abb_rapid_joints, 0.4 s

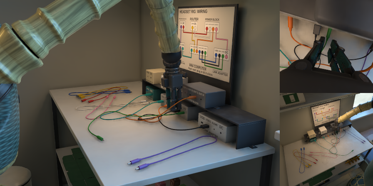R joints 128 13 29 92 -46 -47 55, 826 -103 73, 8 -2 -100, -23 -97 0, 21. Torso joints 560. Camera -18 -1038 464, 56 79 -26, 82 -58 -1
MoveAbsJ [127.7,12.8,28.8,91.9,-45.9,-47.1,55.1], vmax, fine, tool0;
g_MoveTo 20.7;
Set_torso [559.5];

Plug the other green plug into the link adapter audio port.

MoveAbsJ [135.9,11.2,26.4,101.0,-41.3,-45.7,72.3], vmax, fine, tool0;
g_MoveTo 60.7;
